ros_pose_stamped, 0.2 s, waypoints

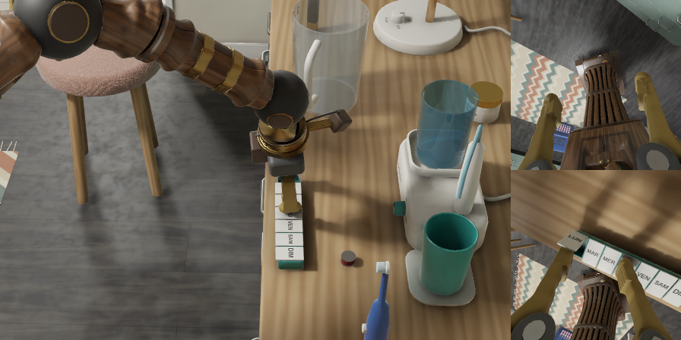R 609 -358 47, 24 16 -96, -59 -76 -28, 60. L 427 -45 238, 0 0 -100, 0 -100 0, 100. Camera -38 -989 907, 50 54 -68, 73 -68 -1
right_pose: {position: {x: 0.6089, y: -0.3583, z: 0.0469}, orientation: {x: -0.933, y: 0.327, z: -0.088, w: 0.118}}
right_gripper: {position: 0.0603}
left_pose: {position: {x: 0.4274, y: -0.0448, z: 0.2379}, orientation: {x: -1.000, y: 0.000, z: 0.000, w: 0.001}}
left_gripper: {position: 0.1000}

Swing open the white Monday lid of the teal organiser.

right_pose: {position: {x: 0.6124, y: -0.3637, z: 0.0445}, orientation: {x: -0.896, y: 0.415, z: -0.099, w: 0.121}}
right_gripper: {position: 0.0605}
left_pose: {position: {x: 0.4279, y: -0.0451, z: 0.2376}, orientation: {x: -1.000, y: 0.000, z: 0.000, w: 0.001}}
